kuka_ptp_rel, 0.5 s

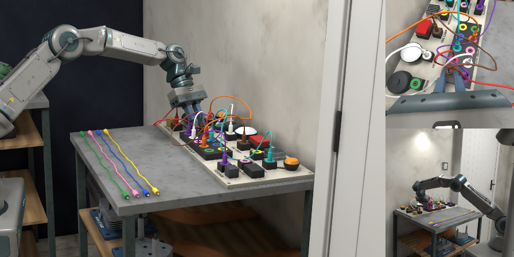R joints -43 49 -28 62 -16 70 90, 684 205 52, 29 -51 -81, -87 -50 1, 18. Torso joints 372. Base. Camera 313 -1588 606, 18 94 -29, 98 -19 2

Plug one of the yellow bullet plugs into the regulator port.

PTP_REL {A1 -2.18, A2 -2.03, A3 -0.12, A4 -4.02, A5 -0.13, A6 6.70, A7 -0.48}
GRIP(18.4)
